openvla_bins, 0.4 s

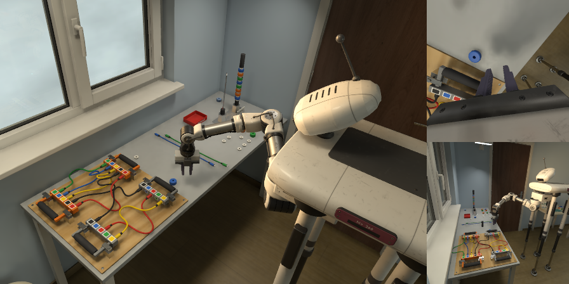R -126 143 1568, -7 78 62, 99 -1 13, 24. Base. Camera 1155, 7 -80 -60

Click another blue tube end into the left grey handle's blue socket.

175 101 193 131 62 77 56 128 128 128
